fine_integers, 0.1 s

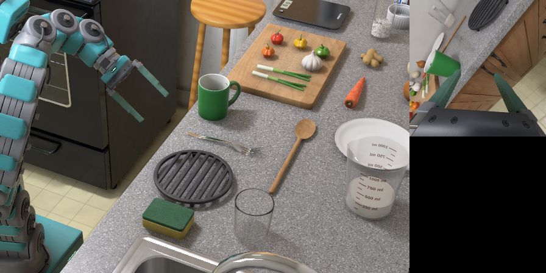R 340 262 940, 83 -7 -56, -50 -54 -67, 80. Camera 997 -983 1947, -30 73 -62, 91 40 4
33997,26198,93952,-21511,12193,-11990,8000

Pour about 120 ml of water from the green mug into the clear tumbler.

34585,26865,95424,-22584,9194,-13088,8000
